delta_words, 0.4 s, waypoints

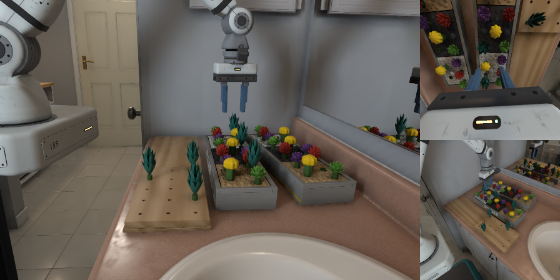R 69 140 804, 1 100 1, -98 1 -19, 41. Base. Camera 302, 1 28 96, 100 -2 0

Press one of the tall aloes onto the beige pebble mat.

R left 97 down 19 near 113 ccw 1 tipleft 1 B500500500
